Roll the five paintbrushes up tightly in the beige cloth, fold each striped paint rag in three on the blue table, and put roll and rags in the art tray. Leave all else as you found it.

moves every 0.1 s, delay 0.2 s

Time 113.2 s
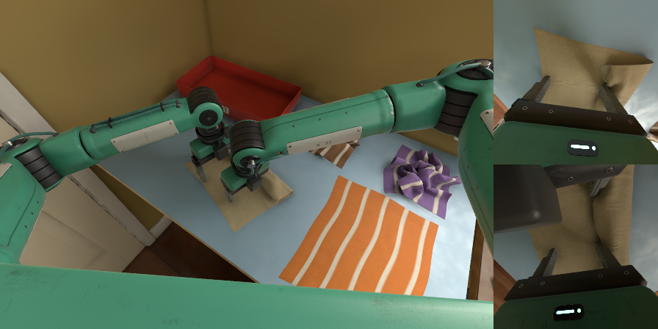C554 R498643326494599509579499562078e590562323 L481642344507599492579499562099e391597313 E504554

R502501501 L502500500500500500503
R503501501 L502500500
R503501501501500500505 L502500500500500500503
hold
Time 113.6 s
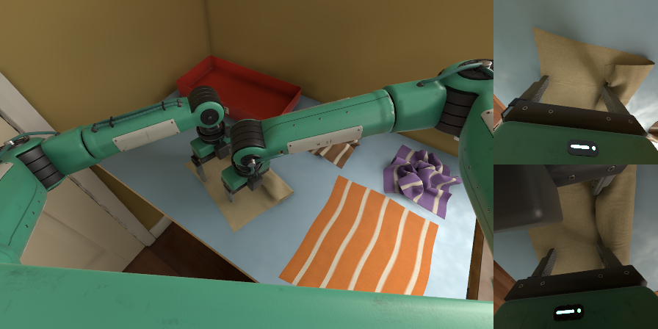C554 R498643327494599508579499562081e590562323 L481642345507599492579499561105e392597313 E504554

R502501500 L501500500
L501500501
hold
hold
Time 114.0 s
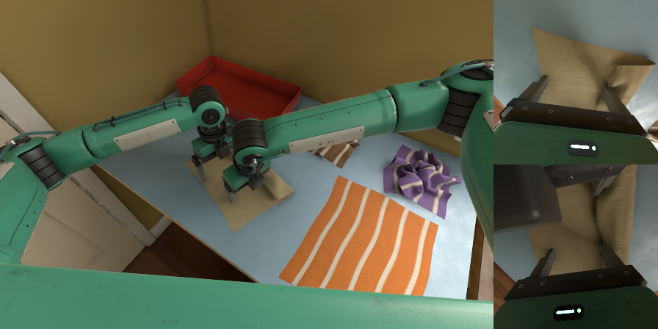C554 R499643327494599509579499562086e591562323 L482642345507599492579499561108e392597314 E504554

hold
L500498499499500502500
L501497499498500503494
L503497501498500503500
L505498503499500502494
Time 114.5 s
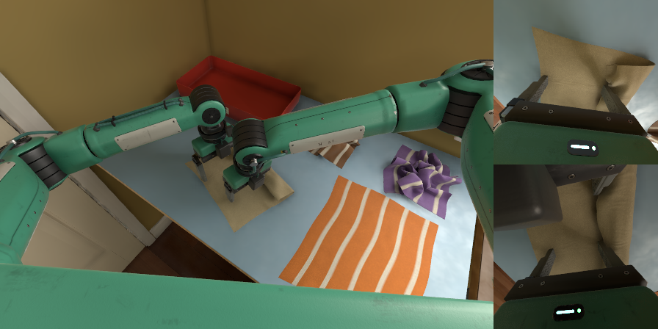C554 R499643327494599509579499562086e591562323 L482642345506599492579500561108e393597314 E504554

L506499504
L506499504500500500494
L506499503
L506499503500500500494
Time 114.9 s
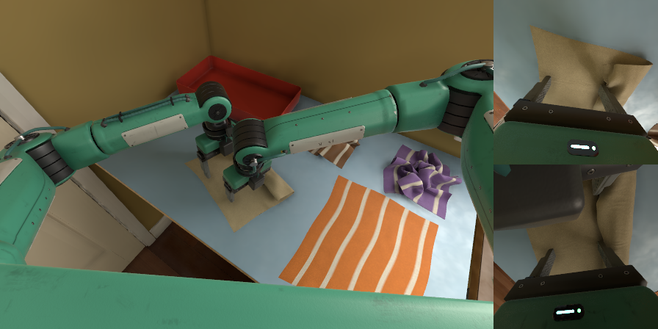C554 R499643327494599509579499562086e591562323 L483642346503599490579504561096e396596316 E504554

L504501502501500499500
L502501501502500498494
L500501499503500497500
L500501499503500497494
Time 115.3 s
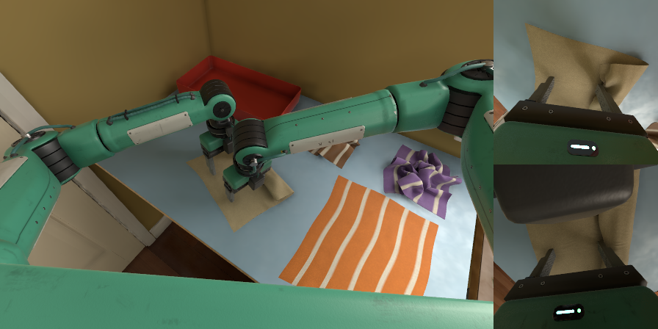C554 R499643327494599509579499562086e591562323 L485642348504599490579503561084e398597317 E504554

hold
hold
hold
hold
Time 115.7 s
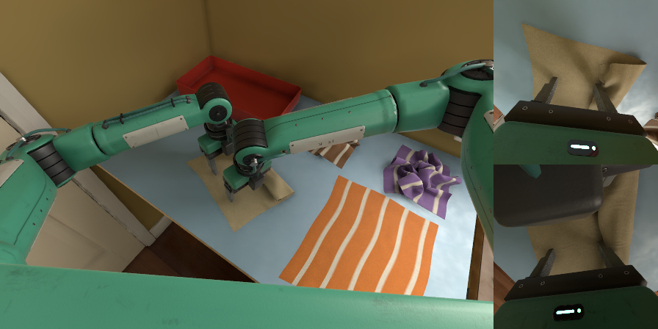C554 R499643327494599509579499562086e591562323 L485642348507599493579498561072e396597316 E504554

R501501500500500499503
R502501500500500499504 L501500500500500499505
L502500500
R502501500
L502500500
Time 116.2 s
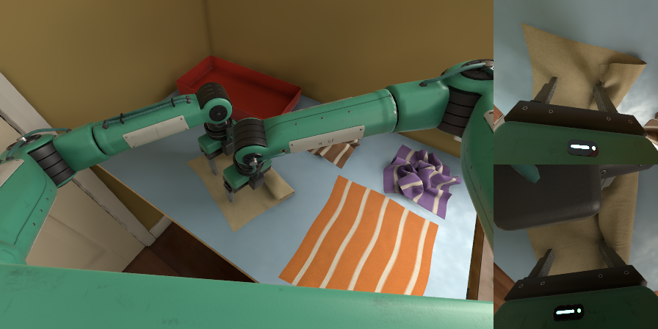C554 R499643327494599508579499562090e591562323 L485642348508599493579498561077e396597316 E504554

R502501500501500500504 L502500501500500500504
R502501500
R503501500500500499503 L501500500
R502501500500500499500 L501500500
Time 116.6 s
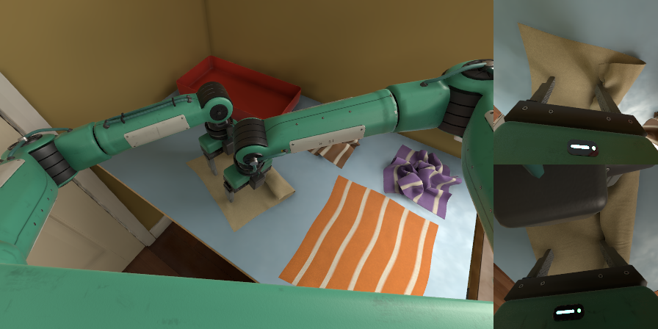C554 R499643328494599509579499562093e591562323 L486642348508599493579498561081e397597316 E504554

R502501501 L502500501500500500505
hold
hold
R502501500 L501500500
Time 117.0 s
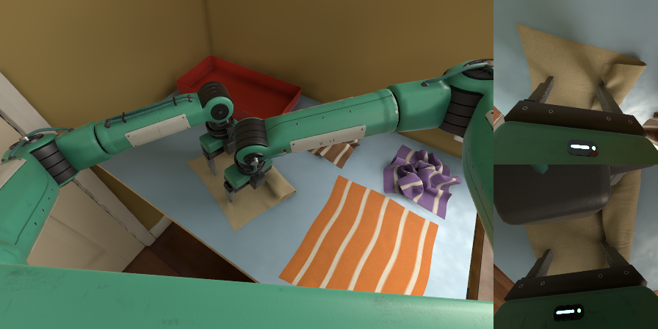C554 R500643328494599509578499562096e591562323 L486642349508599492579499561086e397597316 E504554

R502501500500500500503
hold
hold
hold
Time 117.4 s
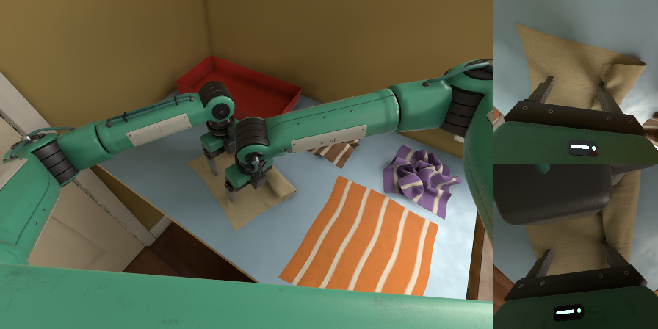C554 R500643328494599509579499562098e592562323 L487642349507599492579499561086e398597317 E504554

hold
R500500499501500499495 L500500499501500499495
R499500498 L499499498502500498500
R499500498502500498495 L498499498502500498497
R499500498502500498494 L498499498502500498494
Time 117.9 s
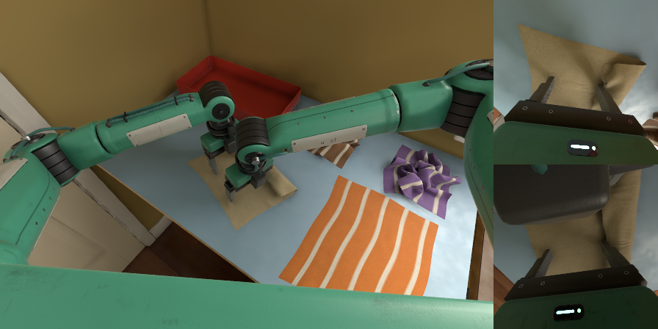C554 R500643328495599509578498562093e591561323 L486642349508599493579498561081e397597316 E504554

R499500498502500498500 L499499498502500498500
R498500497501500498494 L499499497501500498494
R498500497501500498500 L498499497501500498500
R498500497501500498495 L498499497501500499495
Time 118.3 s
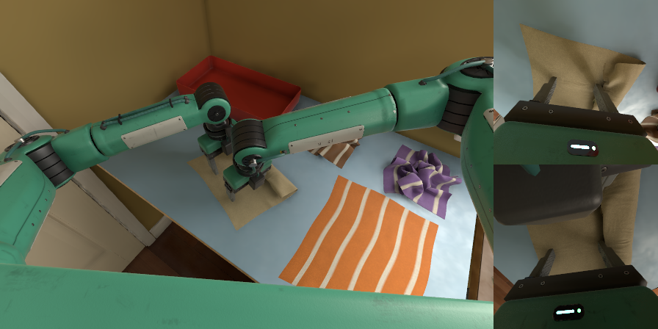C554 R500643328496599511578496562087e590561323 L486642348510599495579495561075e395598315 E504554

R498500497 L498500497501500499500
R498500497501500499494 L498500497501500499494
R497501497 L497500497
R497500496501500499500 L497500497501500499500
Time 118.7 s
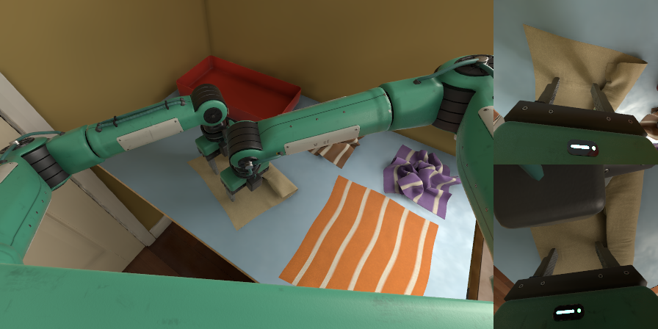C554 R499643327498599512578494562076e588561324 L485642348512599496579493561064e393598314 E504554

hold
L499500498
R500501499 L500500499
hold
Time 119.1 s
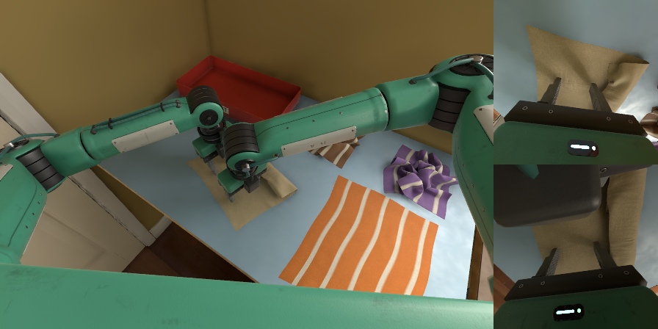C554 R497643326499599512578493562070e586561324 L484642347513599497579491561058e391598313 E504554

R500500499 L500499500500500500497
R500497499 L500497499
R499495498500500499494 L499494499500500500494
R496495494499500500500 L494494496501500501495
R493498488497500500494 L488497494501500503494e492494499
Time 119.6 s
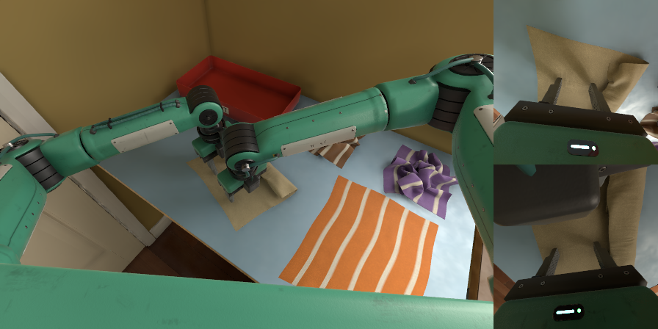C554 R497642326499599512578493562070e586560324 L484642347513599497579491561055e391598313 E504554

R491500485496500500500 L484500492501499505500
R490501486496500500494 L483500492501499505494
R490500486496500500500 L484500492501500505500
R491500485495501500494 L484500492501500505494
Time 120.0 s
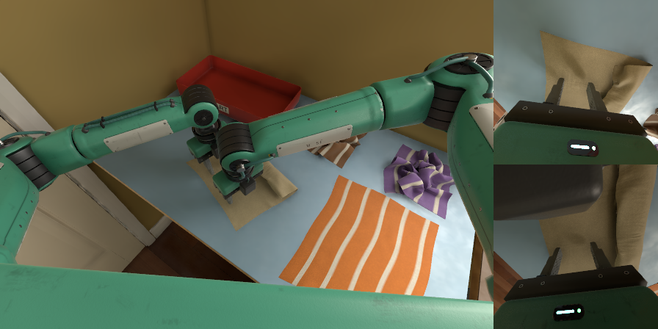C554 R495641322499600509578495562058e583561325 L479640345509600498579494562046e388595312 E504554

R491501486495501500500 L484500492501500505500
R491501487496500500494 L486500492501500505496
R494502491 L491501495
R499503496499500500494 L497503498
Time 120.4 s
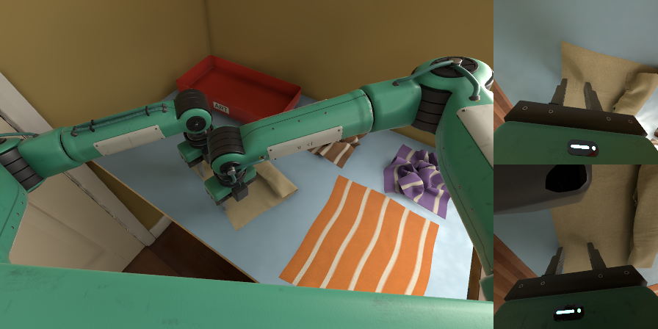C554 R490642316500600501579499562040e578563325 L472640341502600500579499562030e383594310 E504554

R501504499e499501500 L500505499
R501504499500500500497e499501500 L501504499
Re498501500 L501502499
R501502499
